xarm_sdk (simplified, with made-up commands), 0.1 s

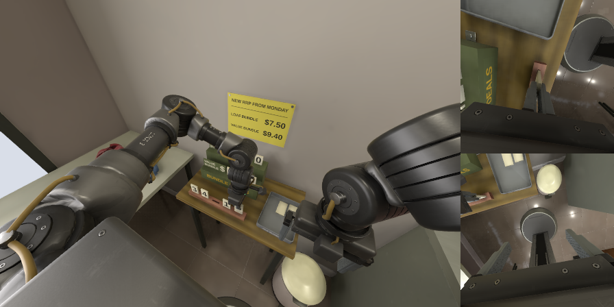R 313 -49 312, 0 0 -100, 0 -100 0, 110. L 454 188 85, 0 0 -100, -100 -4 0, 5. Base. Camera 124 42 684, 66 38 -65, 50 -87 0
right.set_servo_cartesian([313.4, -49.5, 312.1, 180.0, 0.0, -0.1])
right.set_gripper_position(850)
left.set_servo_cartesian([453.7, 188.3, 85.2, -179.8, 0.0, -87.5])
left.set_gripper_position(40)
base.move(0.0, 0.0, 0.0)

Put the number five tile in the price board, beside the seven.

right.set_servo_cartesian([313.2, -49.5, 312.2, 180.0, 0.0, -0.1])
left.set_servo_cartesian([461.3, 191.4, 109.0, -179.8, 0.1, -87.6])
left.set_gripper_position(47)
base.move(0.2, 0.0, 0.0)
